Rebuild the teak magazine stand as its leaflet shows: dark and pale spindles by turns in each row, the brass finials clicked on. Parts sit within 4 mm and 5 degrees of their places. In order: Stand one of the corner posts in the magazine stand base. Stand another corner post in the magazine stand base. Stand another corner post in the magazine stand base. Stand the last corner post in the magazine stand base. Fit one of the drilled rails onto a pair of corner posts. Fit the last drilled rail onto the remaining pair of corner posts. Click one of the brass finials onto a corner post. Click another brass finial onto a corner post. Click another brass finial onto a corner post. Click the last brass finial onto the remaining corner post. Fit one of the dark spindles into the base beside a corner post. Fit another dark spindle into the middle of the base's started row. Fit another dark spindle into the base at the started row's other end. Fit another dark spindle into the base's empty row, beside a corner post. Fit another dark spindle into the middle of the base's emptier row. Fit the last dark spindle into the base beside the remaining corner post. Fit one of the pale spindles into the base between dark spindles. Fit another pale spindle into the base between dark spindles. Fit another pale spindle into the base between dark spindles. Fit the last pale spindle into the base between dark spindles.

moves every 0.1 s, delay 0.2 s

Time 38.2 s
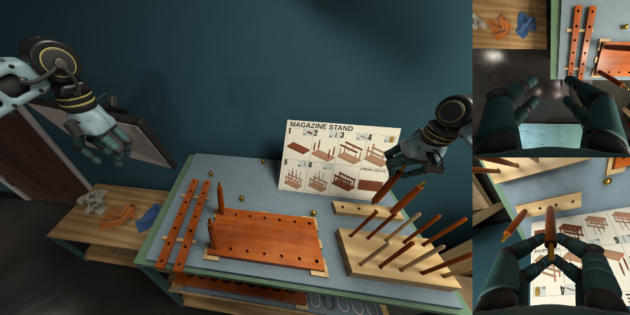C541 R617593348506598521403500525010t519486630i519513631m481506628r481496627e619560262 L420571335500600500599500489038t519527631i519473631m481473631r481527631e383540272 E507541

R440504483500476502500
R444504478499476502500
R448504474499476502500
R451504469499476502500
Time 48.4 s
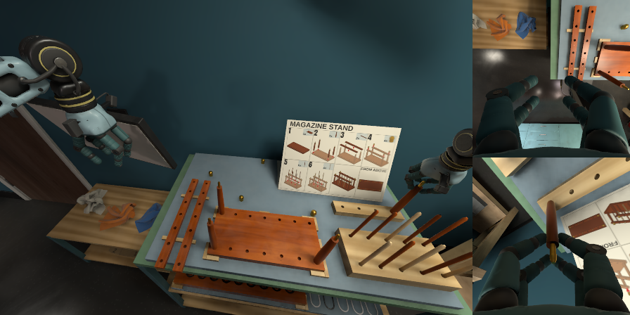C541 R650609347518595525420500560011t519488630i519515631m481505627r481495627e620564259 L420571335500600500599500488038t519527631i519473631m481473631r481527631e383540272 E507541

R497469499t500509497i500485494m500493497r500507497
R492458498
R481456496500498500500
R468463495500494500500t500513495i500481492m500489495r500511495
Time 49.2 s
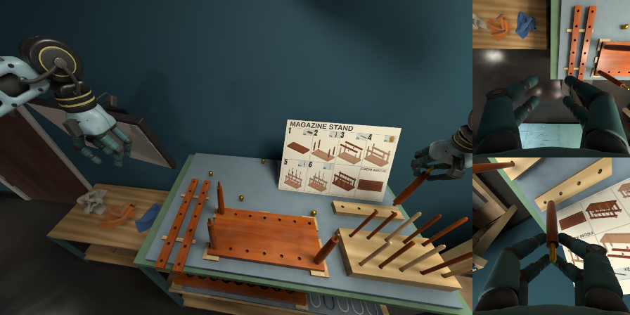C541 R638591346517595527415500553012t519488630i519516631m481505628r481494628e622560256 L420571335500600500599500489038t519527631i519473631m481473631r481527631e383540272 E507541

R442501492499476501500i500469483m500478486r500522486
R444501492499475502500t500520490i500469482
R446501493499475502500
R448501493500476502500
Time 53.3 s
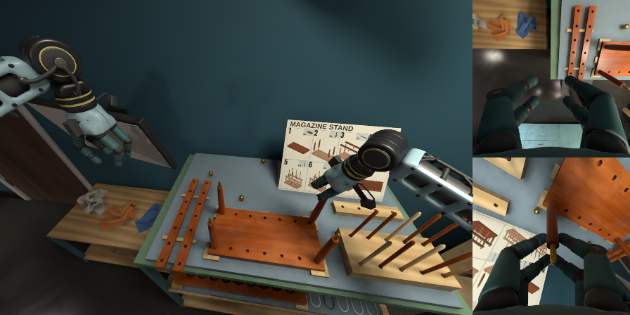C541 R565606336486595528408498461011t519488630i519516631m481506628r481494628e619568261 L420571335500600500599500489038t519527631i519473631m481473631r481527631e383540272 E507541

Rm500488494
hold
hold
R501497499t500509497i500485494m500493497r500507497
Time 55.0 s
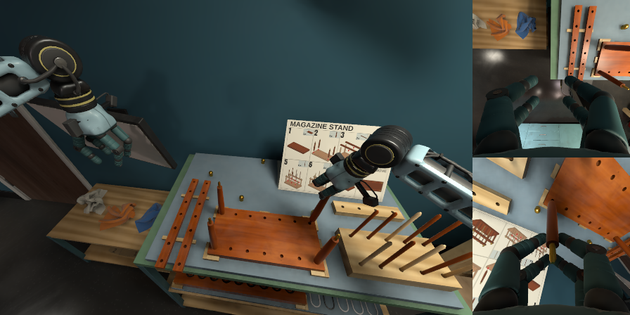C541 R566604336486595528408498461012t519488631i519516631m481506628r481494628e619567261 L420571335500600500599500488038t519527631i519473631m481473631r481527631e383540272 E507541

R500506499
R499506499
R499506498
R498506498501500499500
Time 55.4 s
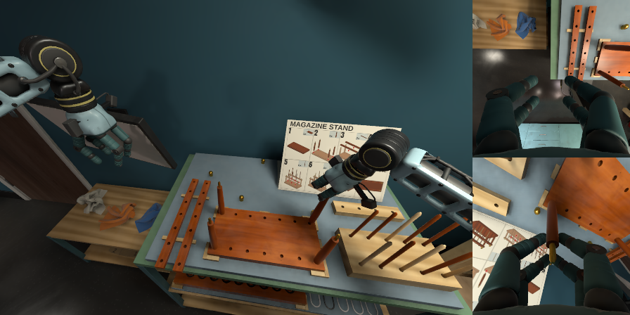C541 R565606336486595528408498461012t519488631i519516631m481506628r481494628e619568261 L420571335500600500599500489038t519527631i519473631m481473631r481527631e383540272 E507541

R498505498
R498505498501500498500
R498505498
R498504498t500506498i500490496m500496498r500504498
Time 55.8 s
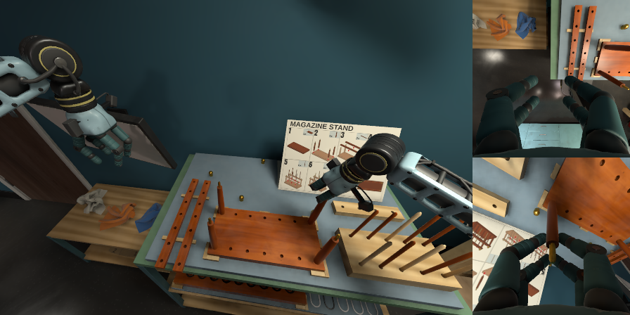C541 R565608336487595528408499461012t519488631i519516631m481506628r481494628e619569261 L420571335500600500599500488038t519527631i519473631m481473631r481527631e383540272 E507541

R499503498500500499500t500502499i500497499m500499499r500501499
Rt500499500i500501500m500501500r500499500
Rt500497500i500503500m500503500r500497500
Rt500495500i500505500m500505500r500495500
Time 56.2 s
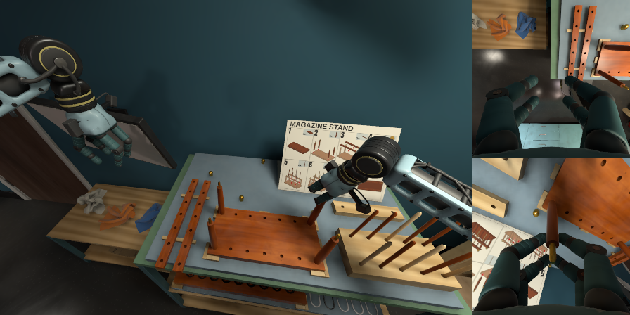C541 R564609336489595528408501461014t519487631i519517631m481507628r481493629e618569261 L420571335500600500599500489038t519527631i519473631m481473631r481527631e383540272 E507541

Rt500492500i500507500m500511501r500489501
Rt500494500i500503500m500511502r500489502
Rm500509502r500491502
Rm500506502r500494501
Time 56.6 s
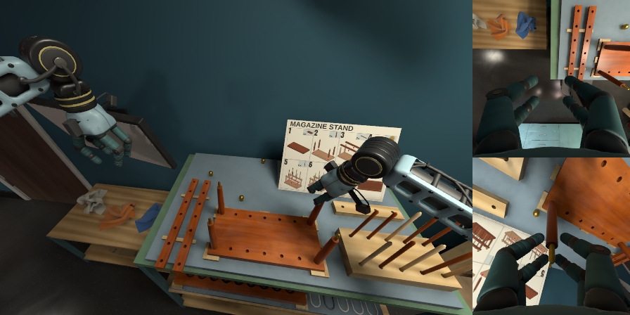C541 R564609336489595528408501461026t519480631i519523631m481515629r481485629e618569261 L420571335500600500599500489038t519527631i519473631m481473631r481527631e383540272 E507541

hold
Rr500498501
hold
hold
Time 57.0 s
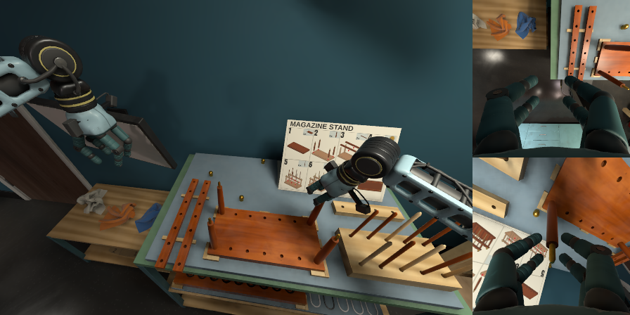C541 R564609336489595528408501461027t519479631i519522631m481521631r481479631e618569261 L420571335500600500599500489038t519527631i519473631m481473631r481527631e383540272 E507541

R500491499 L500491499
R501480499 L501484499
R501462499 L505484499
R502449498 L510493499
R505439496 L521511499
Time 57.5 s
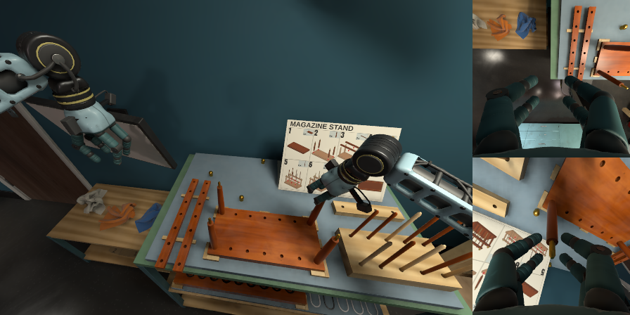C541 R564606335489595528408501461027t519479631i519522631m481521631r481479631e618568262 L420568335500600500599500488038t519527631i519473631m481473631r481527631e384539273 E507541

R511437492 L531528499
R523442486498500499500 L539542500
R535452479496500498500 L543548500
R547467473491500497500 L545550500
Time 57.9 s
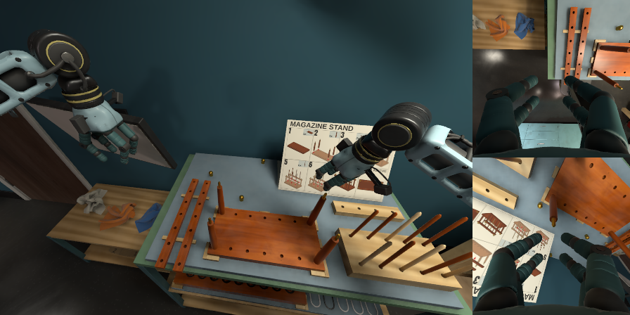C541 R567585334489595529408501461027t519479631i519522631m481521631r481479631e619561263 L428573335500600500599500489038t519527631i519472631m481472631r481527631e386539276 E507541

R554481469487500496500 L546551500e515502521
R557494467484500494500e512485477 L545553500
R557501467483500493500e511486476 L543554500
R554506469485500494500e509489475 L538557499
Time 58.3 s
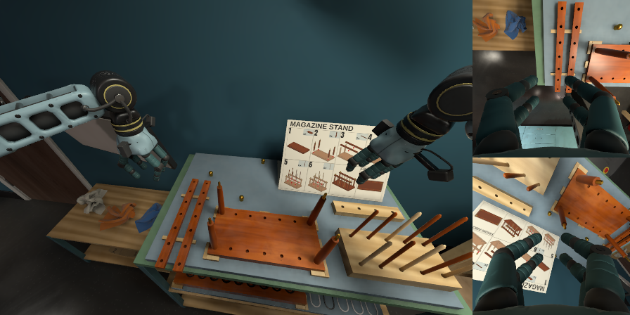C541 R583575325492598519408500461027t519479631i519522631m481521631r481479631e623556256 L443590336499600499599501489038t519527631i519472631m481472631r481527631e390540283 E507541

R548509472488500495500 L533559499
R534513480492500497500 L527562499
R519515487 L522564500
R508513494 L514563499501501499500
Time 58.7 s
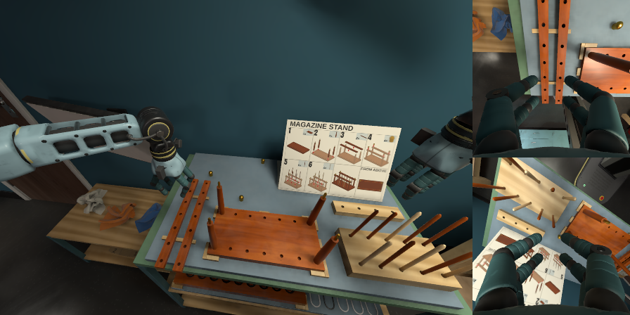C541 R601577315499600503408500461027t519479631i519522631m481521631r481479631e626553247 L456610336499600499599501489038t519527631i519472631m481472631r481527631e397544291 E507541

R502509497 L508559499
L504547499
L501534499
L500520499
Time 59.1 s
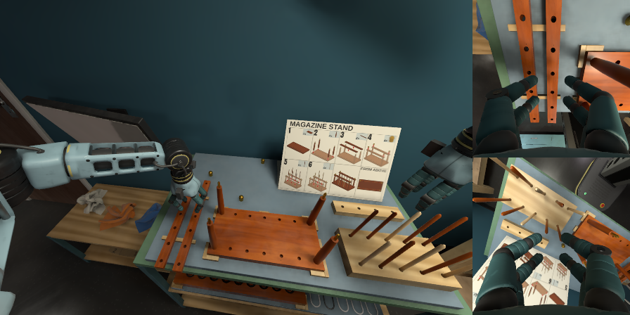C541 R604581313499600500408500461027t519479631i519522631m481521631r481479631e626554245 L461631336499600499599501488038t519527631i519472631m481472631r481527631e402552296 E507541

L499512499
hold
hold
hold
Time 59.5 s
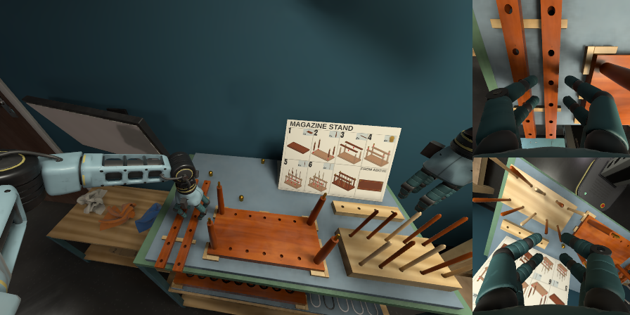C541 R604581313500600500408500461027t519479631i519522631m481521631r481479631e626554245 L461638337500600500599500488038t519527631i519472631m481472631r481527631e402554297 E507541

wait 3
R499499499
hold
hold
L498506500
L499512500
L499517500
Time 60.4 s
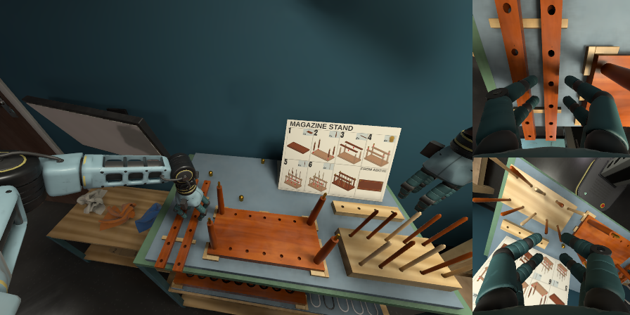C541 R604581313500600500408500461027t519479631i519522631m481521631r481479631e626554245 L461639337500600500599500488038t519527631i519472631m481472631r481527631e402555297 E507541

L500517499t500494500i500505500m500505500r500494500
L499514499t500497500i500503500m500503500r500496500
L499509499t500489497i500517496m500517496r500483495
L499505499t500495500i500504500m500504500r500495500
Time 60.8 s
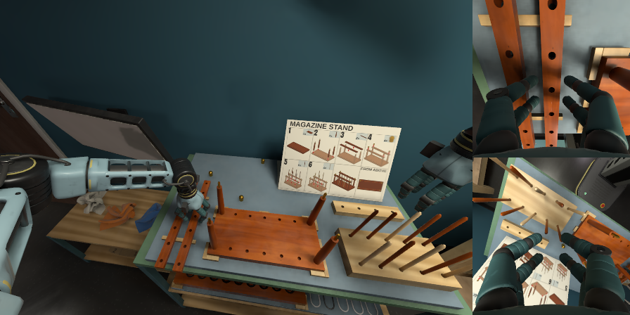C541 R604581313500600500408500461027t519479631i519522631m481521631r481479631e626554245 L461645337500600500599500488032t519524631i519475631m481475631r481524631e404557297 E507541

Li500503501m500503501r500501501
Lt500495499i500508498m500508498r500491498
Lt500485494i500525489m500526489r500474489
Lt500475487i500538478m500538478r500462478
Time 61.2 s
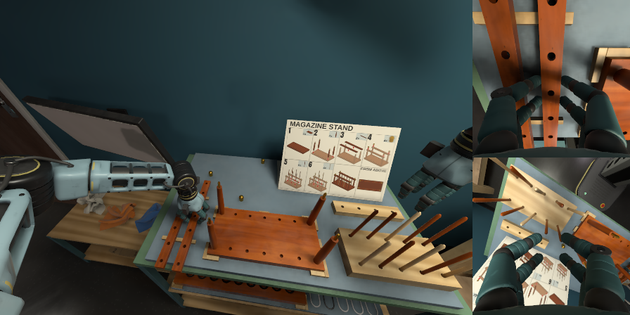C541 R604581313500600500408500461027t519479631i519522631m481521631r481479631e626554245 L461646337500600500599500488025t519520631i519479631m481479631r481521631e404558298 E507541

Li500538477m500538477
Lr500464478
L500497499
L500490499
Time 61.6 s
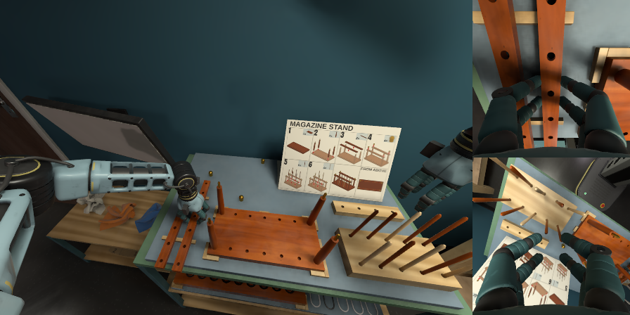C541 R604581313500600500408500461027t519479631i519522631m481521631r481479631e626554245 L461646337500600500599500488021t519518629i519481630m481481630r481518630e404558298 E507541

L500480499r500464479e496489498
L499460500e493482497
L499442500e490475493
L499426499e489472491
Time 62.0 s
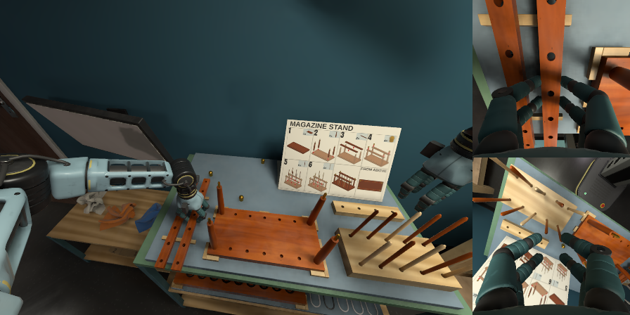C541 R604581313500600500408500461027t519479631i519522631m481521631r481479631e626554245 L461641337500600500599500488021t519518629i519481630m481481630r481518630e403555297 E507541

L501419498e491470491
L507416498e500470496
R499499499 L516418499499501500500e508470501
L530429498499508500500
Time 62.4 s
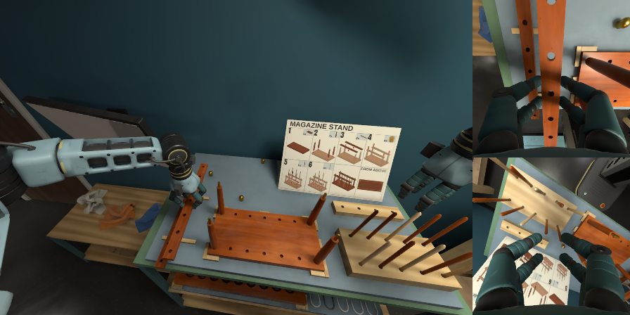C541 R604581313500600500408500461027t519479631i519522631m481521631r481479631e627554245 L461618337500600501599500488021t519518629i519481630m481481630r481518630e399548294 E507541

L542442498499518501500
L551460498499530501500
L554473498500538500500
L552485497500543500500
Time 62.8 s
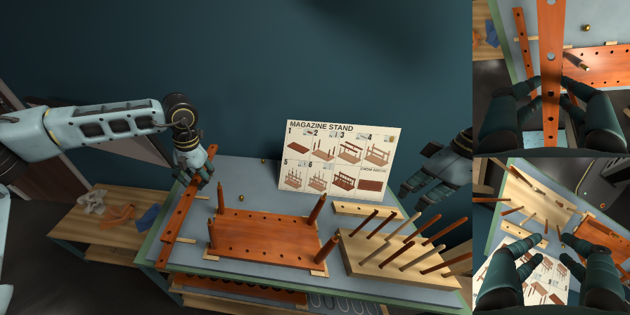C541 R604581313500600500408500461027t519479631i519522631m481521631r481479631e627554245 L474593337500600500596500471021t519518629i519481630m481481630r481518630e408537298 E507541

L549491497500545499500
L547494497500546500500
L547495497500546499500e542499511
L547495497500546499500
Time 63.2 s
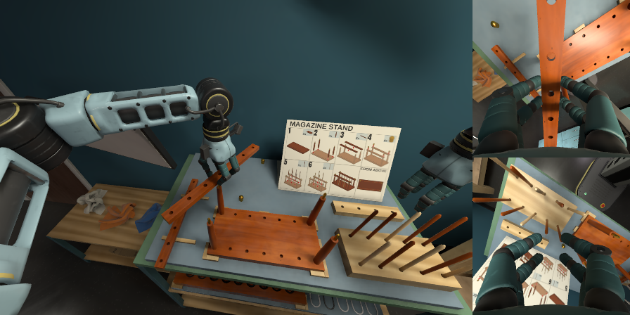C541 R604581313500600500408500461027t519479631i519522631m481521631r481479631e626554245 L490589336499600500573500431021t519518629i519481630m481481630r481518630e419535303 E507541

L549496497501545499500
L552496498501544499500
L554499498501541499500
L549508498501532499500
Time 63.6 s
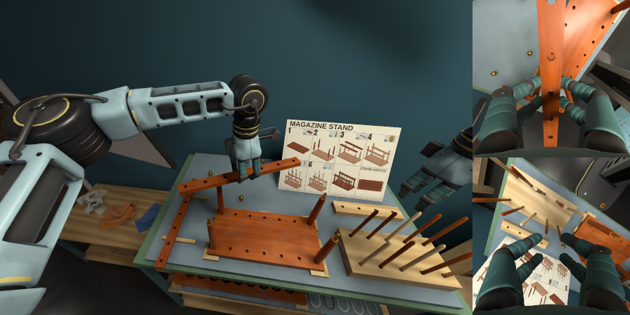C541 R604581313500600500408500461027t519479631i519522631m481521631r481479631e626554245 L509587336499600500520500402021t519518629i519481630m481481630r481518630e438535307 E507541

L539519498501521499500
L523524498501510499500
L510522499
L502516500
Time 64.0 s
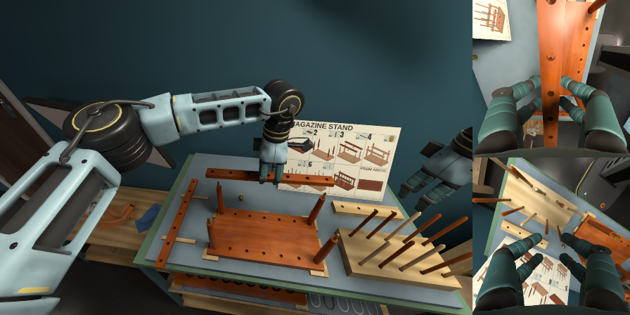C541 R604581313500600500408500461027t519479631i519522631m481521631r481479631e626554245 L524592336500600500489500401021t519518629i519481630m481481630r481518630e452539307 E507541

L500510500
L499505499
hold
L499500499500500500500
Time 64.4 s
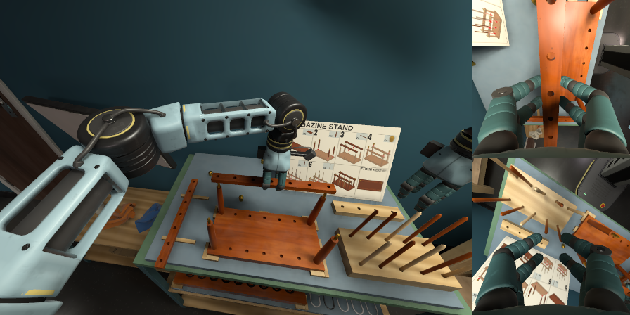C541 R604581313500600500408500461027t519479631i519522631m481521631r481479631e626554245 L525596336500600500488500401021t519518629i519481630m481481630r481518630e453541308 E507541

hold
hold
L498499499t500478489i500538476m500538476r500465480
L498501499
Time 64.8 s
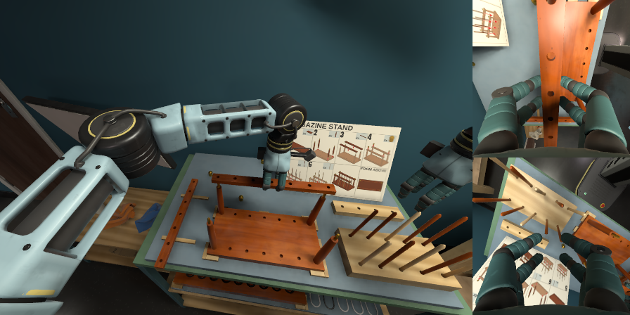C541 R604581313500600500408500461027t519479631i519522631m481521631r481479631e626554245 L525597336500600500488500401021t519518629i519481630m481481630r481518630e453541308 E507541

L497503499
L498505499
L498505499
L498505499
L498505499
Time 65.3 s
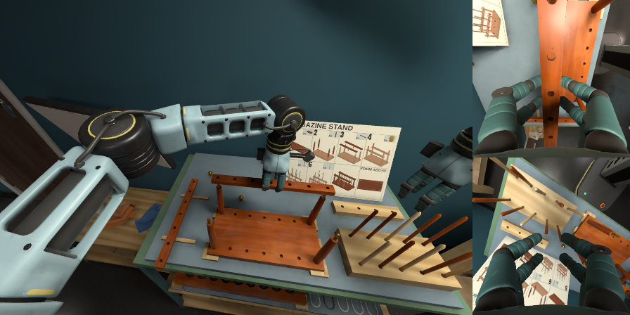C541 R604581313500600500408500461027t519479631i519522631m481521631r481479631e626554245 L525598336500600500488500401021t519518629i519481630m481481630r481518630e453542308 E507541

L498506499
L499506498500501500500
L499506498
L499505499
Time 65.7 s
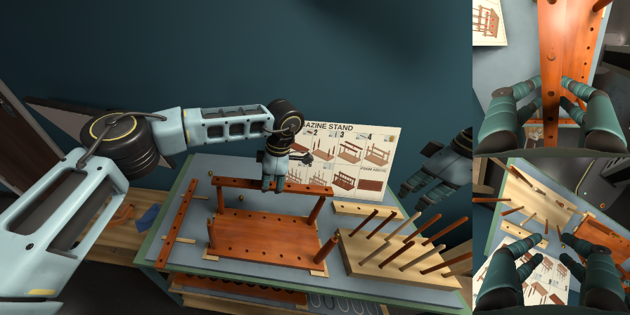C541 R604581313500600500408500461027t519479631i519522631m481521631r481479631e626554245 L525600336500600500488500401021t519518629i519481630m481481630r481518630e453543308 E507541

L499505499
L499505499
L499506499
L499505499
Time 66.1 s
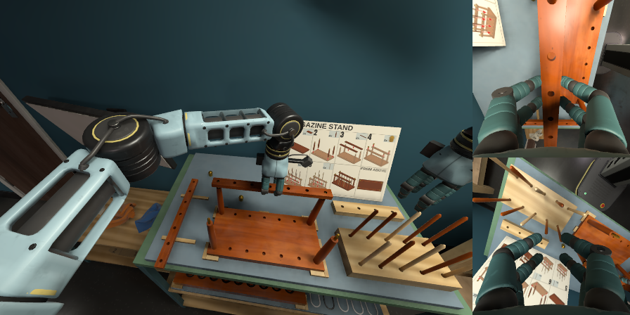C541 R604581313500600500408500461027t519479631i519522631m481521631r481479631e626554245 L525602336500600500488500401021t519518629i519481630m481481630r481518630e453544308 E507541

L498505499
L498504499t500483493i500530485m500530484r500472487
Lt500494498i500511496m500511496r500490497
Lt500501500i500499500m500499500r500501500
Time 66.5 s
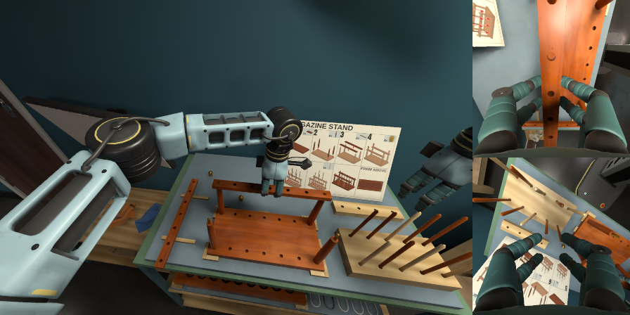C541 R604581313500600500408500461027t519479631i519522631m481521631r481479631e626554245 L525604336500600500488500401021t519518629i519481630m481481630r481518630e453545308 E507541

Lt500503500i500497500m500497500r500503500
Lt500504500i500495500m500495500r500504500
hold
Lr500503500
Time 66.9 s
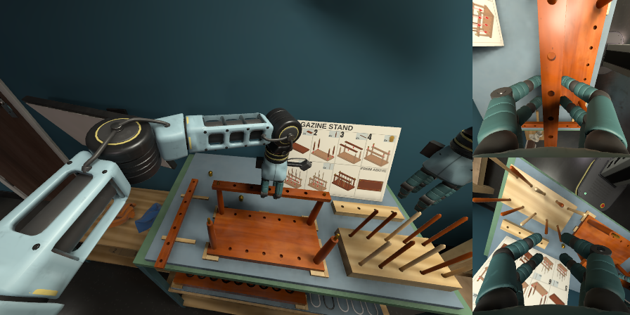C541 R604581313500600500408500461027t519479631i519522631m481521631r481479631e626554245 L525605336500600500488500401027t519521630i519478630m481478630r481521631e453545308 E507541

Lt500503500i500498500m500497500r500504500
Lt500503501i500498501m500498501
Lt500503501i500498501m500498501
Li500498501r500502500
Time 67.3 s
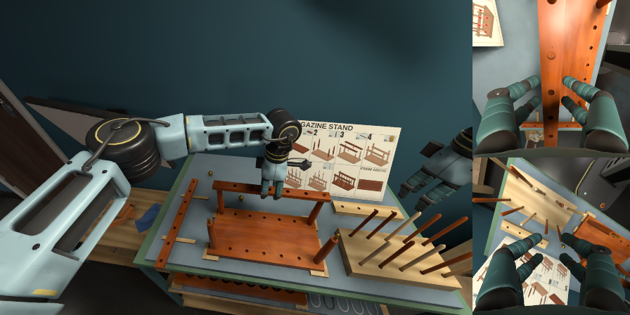C541 R604581313500600500408500461027t519479631i519522631m481521631r481479631e626554245 L525605336500600500488500401035t519526630i519474630m481474631r481526631e453545308 E507541

Lm500499500
Li500499500
hold
L499498499
L499491499
L498480499
L492466499500499500500
L482457499500497500500
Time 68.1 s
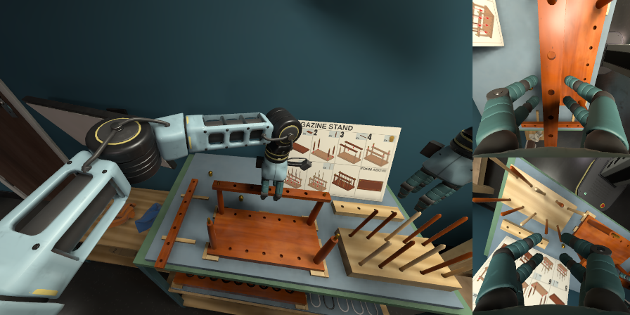C541 R604581313500600500408500461027t519479631i519522631m481521631r481479631e626554245 L525604336500600500487500401038t519527631i519473631m481473631r481527631e453544308 E507541

L464462500500488500500
R498499499 L447474502500477500500e453483499
L435488503500466500500
L432496503499459500500
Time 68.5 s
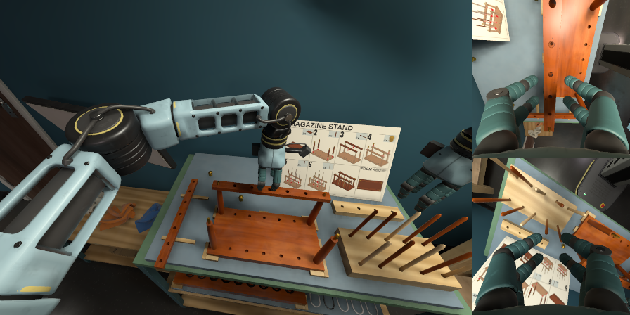C541 R604581313499600500408500461027t519479631i519522631m481521631r481479631e626554245 L520592336500600500492500400038t519527631i519473631m481473631r481527631e447539308 E507541

L433500502499455500500
L436501502499453501500
L438502502499452501500
L439502502499453501500
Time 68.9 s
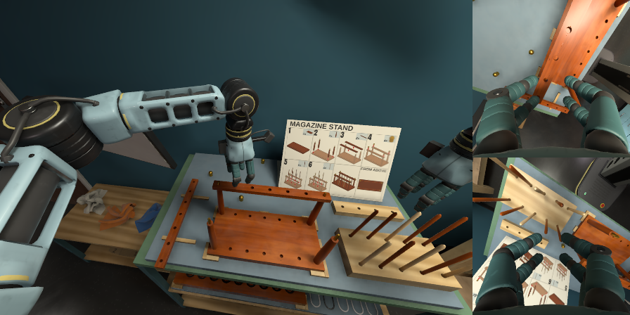C541 R604581313499600500408500461027t519479631i519522631m481521631r481479631e626554245 L496589337501600501541500409038t519527631i519473631m481473631r481527631e423536304 E507541

L437503502499453500500
L434505502500454500500e455503475
L431513502500455500500e455507472
L430525502499459501500e458512471
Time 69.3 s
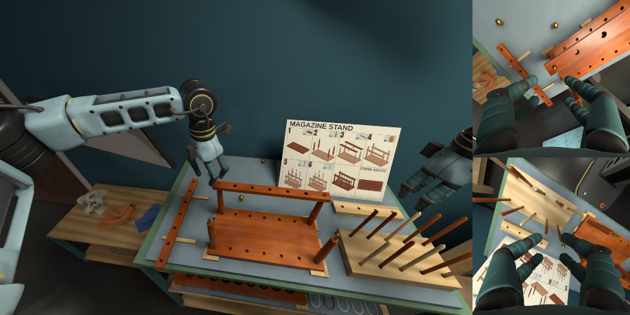C541 R604581313499600500408500461027t519479631i519522631m481521631r481479631e626554245 L475590338501600500583499445038t519527631i519473631m481473631r481527631e406537297 E507541

L439543502499471501500
L451560502499484501500
L469574501
L484580500
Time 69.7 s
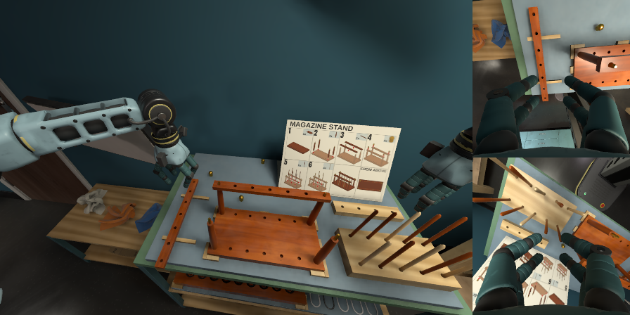C541 R604581313500600500408500461027t519479631i519522631m481521631r481479631e627554245 L453600339501600500599499485038t519527631i519473631m481473631r481527631e394543288 E507541

L494577499e505521507
L498568498
L499550498
L500534498
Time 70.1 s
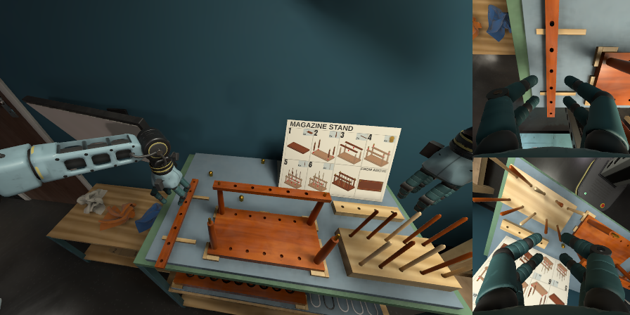C541 R604581313500600500408500461027t519479631i519522631m481521631r481479631e627554245 L447626339500600499599500488038t519527631i519473631m481473631r481527631e394551289 E507541

L500519499
L500510499
L499505499501500500500
hold
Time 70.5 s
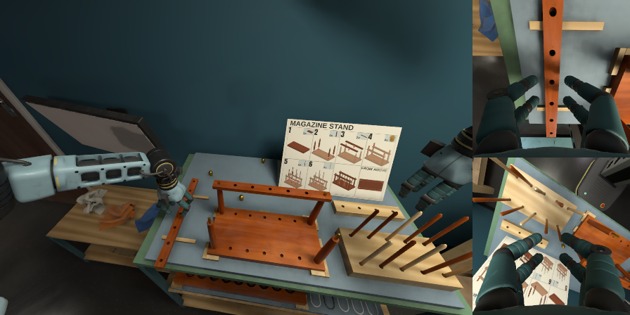C541 R604580313500600500408500461027t519479631i519522631m481521631r481479631e626554245 L447637339500600499599500488038t519527631i519473631m481473631r481527631e395553290 E507541

hold
hold
L500505500
L501511500
